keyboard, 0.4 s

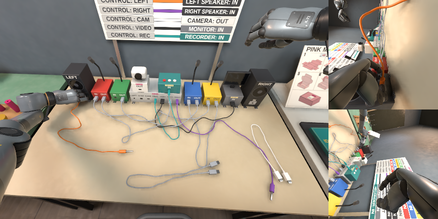R 269 206 427, 2 69 73, -93 -26 27, 11, tips 16 27 123, 25 65 125, 6 44 74, -13 41 67. L -441 575 567, 12 64 76, -98 21 -3, 0, tips 16 -35 106, 25 -58 109, 6 -45 63, -14 -43 56. Base. Head 0 50. Camera 600, 0 77 64, 100 0 0

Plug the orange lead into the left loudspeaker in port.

R> a1 x1 L> a2 r3 s8 B 0 0 -0.2
